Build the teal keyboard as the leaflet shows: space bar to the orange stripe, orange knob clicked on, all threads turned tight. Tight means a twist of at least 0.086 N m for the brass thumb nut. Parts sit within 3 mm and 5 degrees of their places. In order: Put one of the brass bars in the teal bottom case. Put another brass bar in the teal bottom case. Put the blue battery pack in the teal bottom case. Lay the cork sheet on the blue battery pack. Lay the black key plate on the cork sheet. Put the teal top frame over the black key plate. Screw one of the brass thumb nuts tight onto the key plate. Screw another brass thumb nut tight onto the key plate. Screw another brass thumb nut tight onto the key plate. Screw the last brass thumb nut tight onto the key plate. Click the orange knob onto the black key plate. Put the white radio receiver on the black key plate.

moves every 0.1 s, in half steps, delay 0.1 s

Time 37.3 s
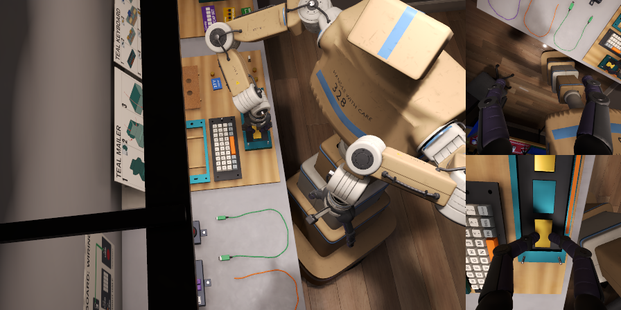C565 R507897457499600510600500509013t500486645i500516645e482801488 L549790339500600500445500583126t500575646i500426647e602720327

R502502497
R504500498
R502498497
R502498497
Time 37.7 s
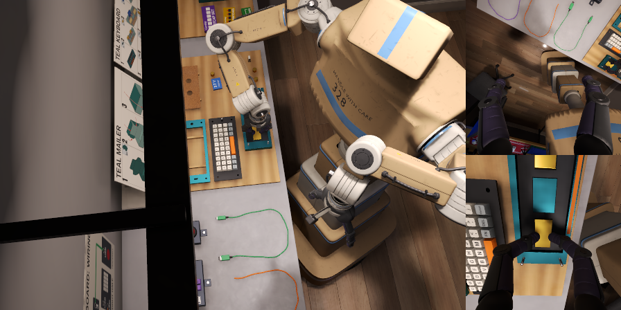C565 R507898456499600509600500509013t500486645i500516645e483802488 L549790339500600500445500583126t500575646i500426647e602720327

hold
hold
R503496499
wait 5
Rt500510495i500482492
Rt500501499i500493497
Rt500490501i500507500
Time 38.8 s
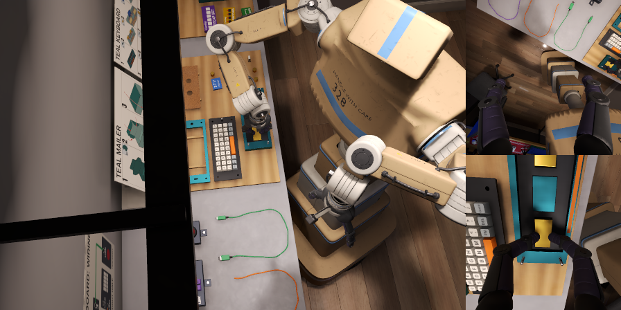C565 R507898456499600509600500509013t500486645i500516645e483802487 L549790339500600500445500583126t500575646i500426647e602720327

Rt500486501i500512501
Rt500486501i500515502
R502498501t500493501i500509502
hold
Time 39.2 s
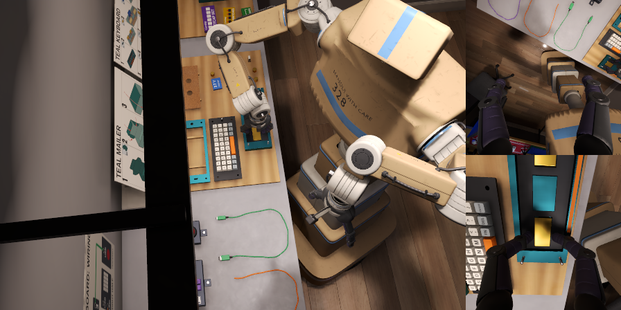C565 R507898456499600509600500509034t500473646i500524646e483802487 L549790339500600500445500583126t500575646i500426647e602720327

hold
hold
hold
R502490501496500499500
R502480501484500499500
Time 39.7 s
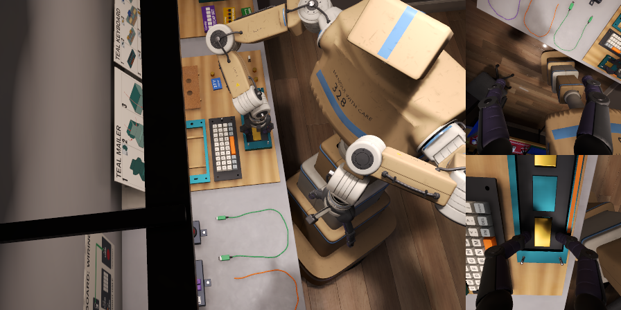C565 R507898456499600509600500509040t500471646i500528647e483802487 L549790339500600500445500583126t500575646i500426647e602720327

R499462504482500498500
R499442509
R485444526497498501500
R464462556500496500500e502456572
